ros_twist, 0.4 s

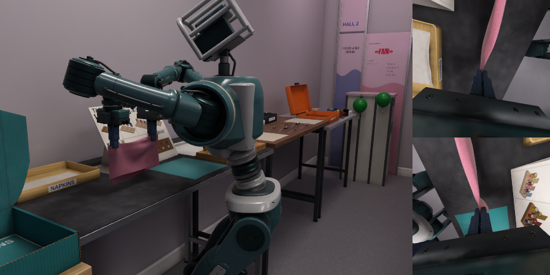R 323 -96 1000, 0 0 -100, 94 -34 0, 2. L 389 83 1007, 0 0 -100, -94 35 0, 2. Base. Camera -184 1163 1263, 22 -96 -19, -97 -23 0

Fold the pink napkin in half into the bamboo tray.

right_twist: {linear: {x: 0.066, y: 0.032, z: -0.016}, angular: {x: 0.00, y: 0.00, z: 0.00}}
right_gripper: {position: 0.000}
left_twist: {linear: {x: 0.069, y: 0.028, z: -0.020}, angular: {x: 0.00, y: 0.00, z: 0.00}}
left_gripper: {position: 0.004}
cmd_vel: {linear: {x: 0.000, y: 0.000}, angular: {z: 0.000}}
